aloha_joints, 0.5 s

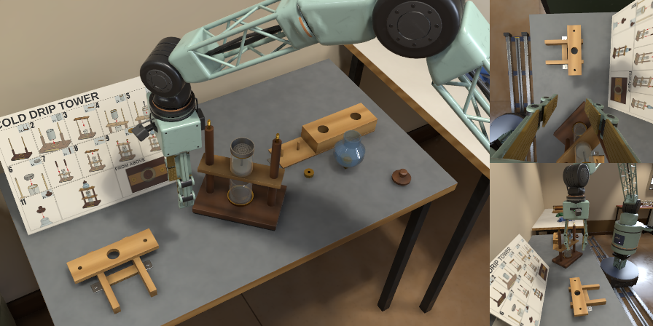R joints -13 42 83 0 55 -40, 884 194 208, -1 -1 -100, 80 -60 0, 73. Torso joints 27. Base. Camera 300 893 1275, 35 -58 -74, -84 -54 3
[-0.225, 0.741, 1.452, -0.008, 0.960, -0.700, 0.42, 0.027, 0.000, 0.000, 0.000]

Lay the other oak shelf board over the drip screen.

[-0.305, 0.907, 1.231, -0.005, 1.004, -0.721, 0.42, 0.027, 0.000, 0.000, 0.000]
